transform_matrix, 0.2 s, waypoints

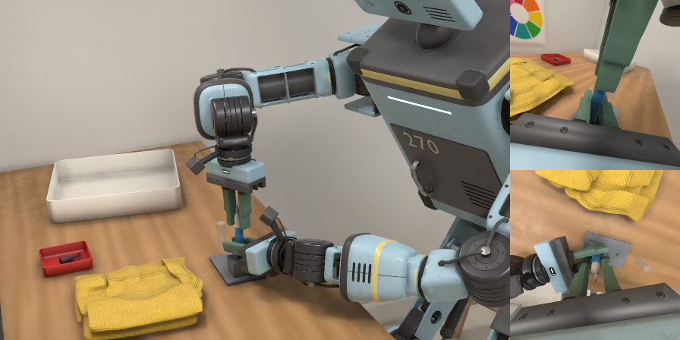R 529 -120 117, 0 0 -100, 23 -97 0, 24. L 532 -139 61, 19 -97 -13, -98 -20 0, 14. Base. Camera 1291 1120 739, -51 -79 -34, -82 56 -6
right matrix: 0.972 0.233 0.001 0.529 0.233 -0.972 -0.004 -0.120 0.000 0.004 -1.000 0.117; gripper: 0.024
left matrix: 0.027 -0.981 0.193 0.532 -0.127 -0.195 -0.973 -0.139 0.992 0.002 -0.130 0.061; gripper: 0.014
base: 0.000 0.000 0.000

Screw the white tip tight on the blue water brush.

right matrix: 0.749 0.662 -0.006 0.529 0.662 -0.749 -0.004 -0.120 -0.007 -0.001 -1.000 0.117
left matrix: 0.028 -0.980 0.195 0.532 -0.127 -0.197 -0.972 -0.139 0.992 0.002 -0.130 0.061; gripper: 0.000
